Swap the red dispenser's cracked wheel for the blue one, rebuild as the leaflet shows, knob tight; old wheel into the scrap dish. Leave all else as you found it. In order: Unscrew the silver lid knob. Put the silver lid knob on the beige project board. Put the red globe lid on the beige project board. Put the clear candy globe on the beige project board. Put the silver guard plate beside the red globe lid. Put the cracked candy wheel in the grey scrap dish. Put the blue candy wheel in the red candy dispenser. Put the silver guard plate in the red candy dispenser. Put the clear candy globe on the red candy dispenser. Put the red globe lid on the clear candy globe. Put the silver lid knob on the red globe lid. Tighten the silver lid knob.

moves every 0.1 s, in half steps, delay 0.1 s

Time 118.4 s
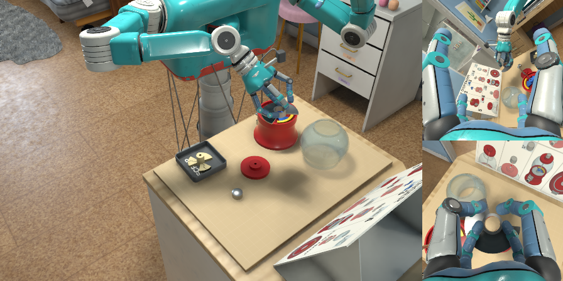C544 R538662451566569470426551456034t500480620i516500619m500528622r472500622e431626466 L569616525439507421421500562126t500573623i573500623m500427623r427500623e620682575

R509452589500478500500
R510474591500480500500
R511492587500482500500
R508504569500486500500
R505504544500490500500
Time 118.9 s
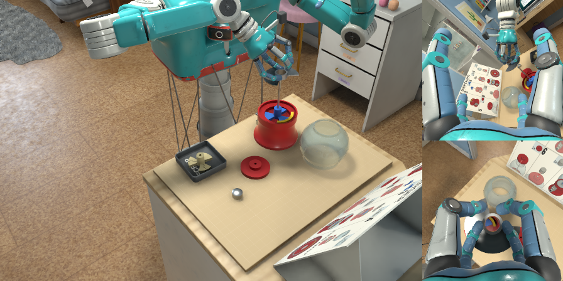C544 R541652475570569484436551442034t500480620i516500619m500528622r472500622e433621468 L569616525439507421421500562126t500573623i573500623m500427623r427500623e620682575

R503502524
hold
hold
hold
hold
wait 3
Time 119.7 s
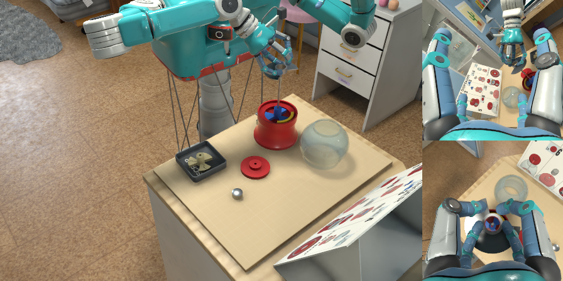C544 R542653481571569487439551440034t500480620i516500619m500528622r472500622e435621468 L569616525439507421421500562126t500573623i573500623m500427623r427500623e620682575

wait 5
R498518502500494500500
R498540502500490500500
R498562500500492500500
R500576500e501534490
R500584502
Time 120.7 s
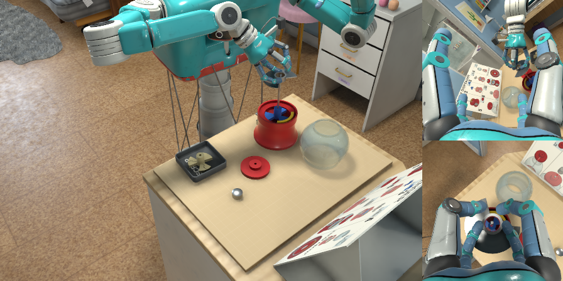C544 R542662481571569490442551437034t500480620i516500619m500528622r472500622e434626466 L569616525439507421421500562126t500573623i573500623m500427623r427500623e620682575

R500580502
R498562502
R498540500
R500520502
hold
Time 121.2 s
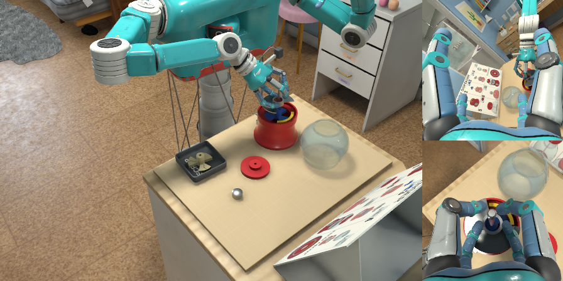C544 R542681481572569490442551436034t500480620i516500619m500528622r472500622e435636464 L569616525439507421421500562126t500573623i573500623m500427623r427500623e620682575

hold
hold
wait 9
R498504502
R500510502
R500514502
